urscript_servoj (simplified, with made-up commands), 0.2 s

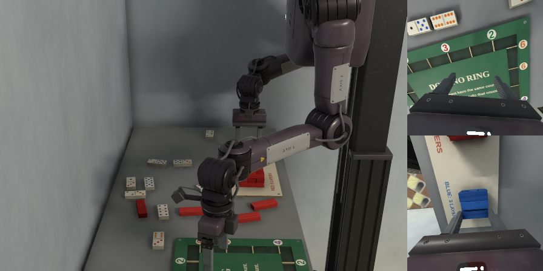R joints -38 21 -2 117 -49 -69 -28, 213 -225 46, 0 0 -100, 100 0 0, 59. L joints -7 -4 34 99 27 -91 99, 322 438 76, 0 0 -100, -34 -94 0, 90. Torso joints 858. Base. Camera 330 1409 813, 2 -91 -41, -100 -2 0
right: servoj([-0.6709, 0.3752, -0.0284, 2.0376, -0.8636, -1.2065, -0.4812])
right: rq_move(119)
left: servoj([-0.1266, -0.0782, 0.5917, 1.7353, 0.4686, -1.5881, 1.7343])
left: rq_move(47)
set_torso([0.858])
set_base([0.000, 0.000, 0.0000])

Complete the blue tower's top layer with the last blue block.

right: servoj([-0.6682, 0.3793, -0.0364, 2.0331, -0.8550, -1.2051, -0.4820])
right: rq_move(82)
set_base([0.000, 0.000, 0.0001])
